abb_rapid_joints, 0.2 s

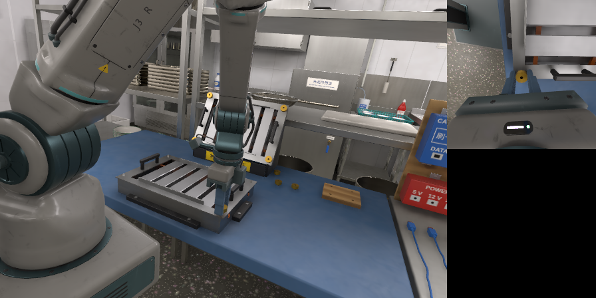R joints 66 32 54 138 -51 33 -75, 377 -110 887, 0 0 -100, 97 25 0, 23. Torso joints 529. Base. Camera -78 -400 1221, 79 53 -32, 58 -81 11
MoveAbsJ [66.2,31.9,54.1,137.5,-51.3,33.2,-75.2], vmax, fine, tool0;
g_MoveTo 23.4;
Set_torso [528.9];
Set_base [0.0,0.0,0.0];

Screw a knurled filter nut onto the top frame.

MoveAbsJ [61.9,29.1,48.5,137.4,-45.1,30.6,-53.5], vmax, fine, tool0;
g_MoveTo 0.2;
Set_base [-0.1,0.0,0.0];
